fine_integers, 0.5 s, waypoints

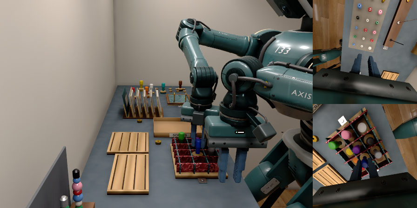R 341 67 78, -1 -1 -100, -95 32 0, 19. L 331 363 152, 1 0 -100, 100 1 1, 20. Base. Camera 495 853 466, -2 -95 -32, -100 2 2
34122,6716,7809,18228,-25444,54,1861,33061,36319,15217,22033,22297,56,2011,0,0,0

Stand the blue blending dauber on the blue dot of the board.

34119,6756,6291,18234,-25460,43,3159,33060,36313,15221,22034,22294,57,2011,-7,-20,0
